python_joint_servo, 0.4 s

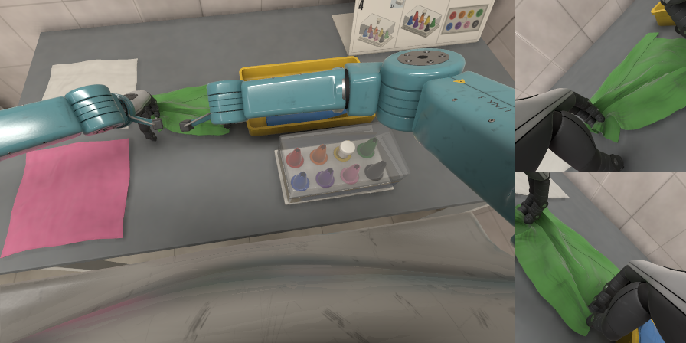R joints 70 10 -96 85 26 -75 90, 510 13 16, 2 0 -100, 100 -1 2, 0, tips 13 32 123, 20 43 123, 7 46 123. L joints 68 45 -92 101 28 -58 74, 521 199 16, 0 0 -100, -100 4 0, 56, tips 16 -12 124, 21 -83 125, 4 -82 125. Torso joints 333. Base. Head -9 66. Camera 117 -9 545, 41 -6 -91, -15 -99 0
right.servo_j([1.221, 0.169, -1.674, 1.490, 0.446, -1.301, 1.564])
right.gripper.move(0.000)
right.move_thumb(0.013, 0.032, 0.123)
right.move_index(0.020, 0.043, 0.123)
right.move_middle(0.007, 0.046, 0.123)
left.servo_j([1.194, 0.785, -1.609, 1.767, 0.494, -1.004, 1.296])
left.gripper.move(0.056)
left.move_thumb(0.016, -0.012, 0.124)
left.move_index(0.021, -0.083, 0.125)
left.move_middle(0.004, -0.082, 0.125)
torso.move(0.333)
base.move(0.000, 0.000, 0.000)
head.move(-0.150, 1.149)

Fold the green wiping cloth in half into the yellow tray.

right.servo_j([1.216, 0.167, -1.679, 1.480, 0.442, -1.295, 1.565])
right.move_thumb(0.018, 0.060, 0.112)
right.move_index(0.018, 0.026, 0.113)
right.move_middle(0.005, 0.039, 0.119)
left.servo_j([1.191, 0.810, -1.613, 1.794, 0.518, -1.015, 1.283])
left.gripper.move(0.054)
left.move_thumb(0.015, -0.012, 0.124)
left.move_index(0.021, -0.082, 0.125)
left.move_middle(0.004, -0.081, 0.125)
head.move(-0.151, 1.149)
